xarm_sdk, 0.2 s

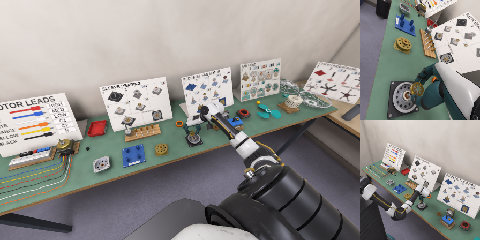R 447 -403 71, 0 -1 -100, 71 71 -1, 31, tips 15 23 125, 24 68 126, 7 70 125, -10 41 61, -22 40 55. Base. Head -34 45. Camera 62 -51 708, 58 -39 -72, -56 -83 0
arm.set_servo_cartesian([447.4, -402.6, 70.5, -179.6, 0.3, 134.9])
arm.set_gripper_position(278)
arm.move_thumb(15.4, 22.6, 124.8)
arm.move_index(24.0, 68.2, 125.9)
arm.move_middle(6.7, 69.6, 125.2)
arm.move_ring(-10.0, 40.8, 61.0)
arm.move_little(-21.7, 40.1, 55.2)
base.move(0.0, 0.0, 0.0)
head.move(-34.0, 45.0)

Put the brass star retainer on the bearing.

arm.set_servo_cartesian([431.6, -409.6, 69.6, -180.1, -0.1, 137.7])
arm.set_gripper_position(146)
arm.move_thumb(16.0, 27.2, 124.2)
arm.move_index(23.6, 65.5, 125.5)
arm.move_middle(6.6, 67.7, 124.7)
arm.move_ring(-10.1, 41.0, 61.5)
arm.move_little(-21.3, 40.1, 55.1)
